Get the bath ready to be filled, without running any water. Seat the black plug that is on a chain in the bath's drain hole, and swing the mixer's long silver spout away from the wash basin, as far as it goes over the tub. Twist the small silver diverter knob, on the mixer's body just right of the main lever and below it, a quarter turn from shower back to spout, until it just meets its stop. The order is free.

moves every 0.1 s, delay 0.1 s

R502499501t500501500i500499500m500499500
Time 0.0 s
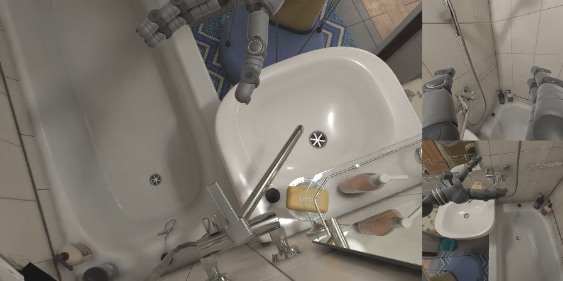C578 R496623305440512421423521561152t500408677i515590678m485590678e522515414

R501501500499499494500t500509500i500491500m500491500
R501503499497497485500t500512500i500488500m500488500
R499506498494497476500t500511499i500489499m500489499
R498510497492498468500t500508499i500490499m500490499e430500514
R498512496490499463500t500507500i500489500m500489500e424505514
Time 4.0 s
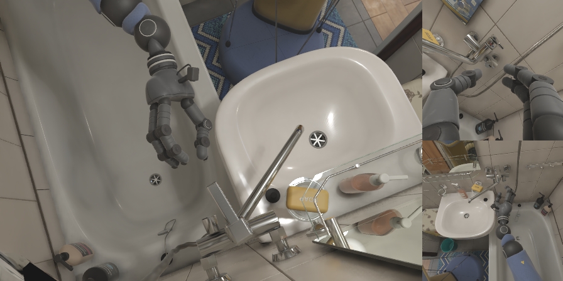C578 R491682280531509405427438470043t500467677i515532678m485532678e387639434

R505510486505498466500e504530493
R504510485503498474500e506525489
R504509489502498485500
R503503495500499494500
hold
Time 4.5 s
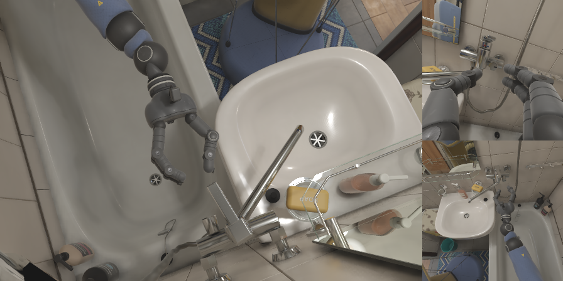C578 R492687273536500407409479464043t500467677i515532678m485532678e389651429

hold
hold
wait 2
R503498500
R504497501
hold
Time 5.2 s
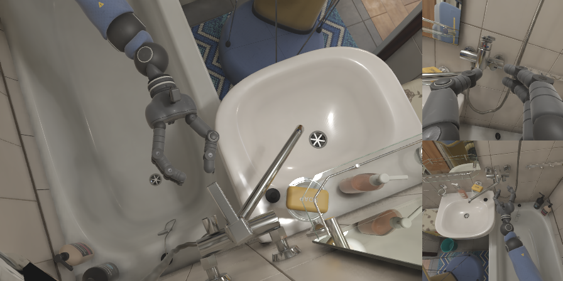C578 R492687273536500407409479465043t500467677i515532678m485532678e389652429

hold
hold
R505501489501500499500t500502500i500499500m500499500
R508504477t500507498i500495499m500495499
R512506467501500498500t500503500i500498500m500498500e513504471
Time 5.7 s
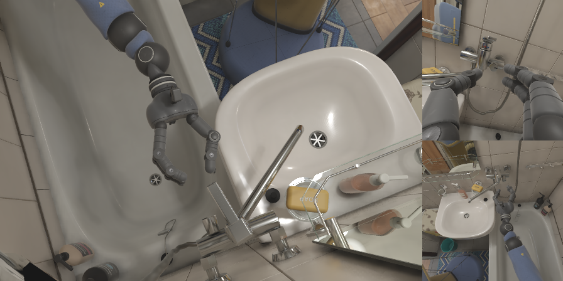C578 R493687272536500407409480465042t500467677i515532678m485532678e390653427

R513507465t500507498i500494499m500494499
R514504467501500499500t500498501i500500501m500500501
R512502472
R509500478e512502479
R508499484i500501500m500501500e510501483
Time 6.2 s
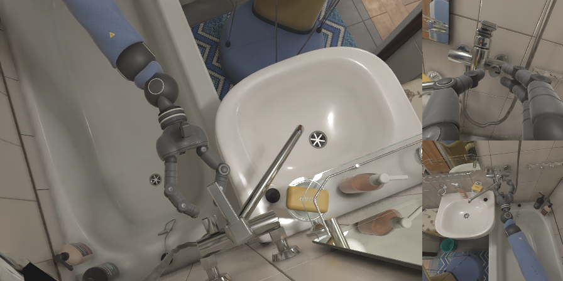C578 R498690256537500407408482464033t500472676i515528678m485528678e397655413

R505498491e506501490
Re502502497
hold
R501498501500500499500
hold
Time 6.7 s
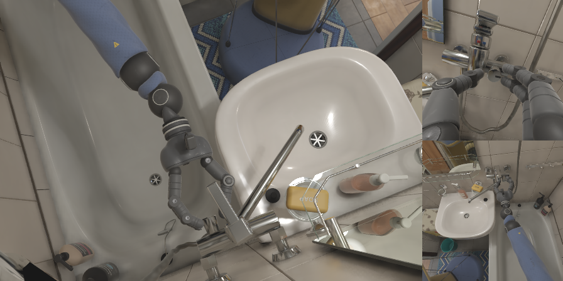C578 R501690250536501407408482464037t500470677i515529678m485529678e400655408

hold
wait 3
R500498502
hold
hold
hold
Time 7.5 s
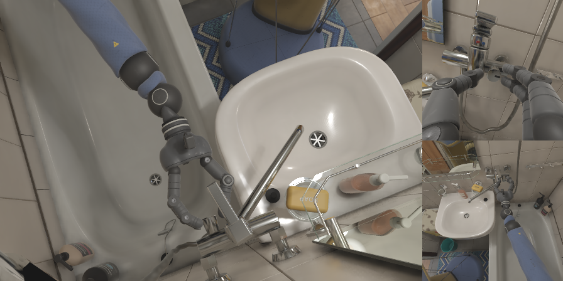C578 R500690250536500407408483464037t500470677i515529678m485529678e400655409

R500500499t500505500i500495500m500495500
R498500498
R499500498t500505500i500494500m500494500
Rt500502500i500494500m500494500
Rt500501500i500494500m500494500
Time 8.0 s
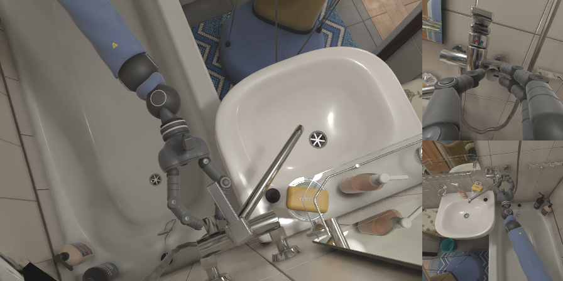C578 R500691250537500407408483464028t500473677i515524678m485524678e400655409

R501498499i500494500m500494500
Ri500494500m500494500
Ri500498500m500494500
R502499500500500501500t500506498i500497499m500497499
R502499500499500502500t500515495i500491496m500492496
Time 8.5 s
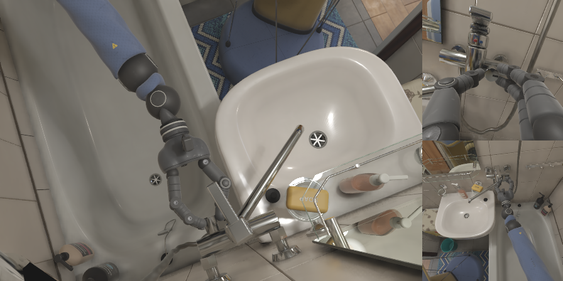C578 R499691249537500407408483464023t500472677i515518679m485517679e400656409

R502499500498500504500t500523491i500485493m500486493
R502499501497500507500t500524490i500483493m500484493
R501498501494500515500e500491498
R501498501491500524500t500523491
R501499501488501532500e502483494
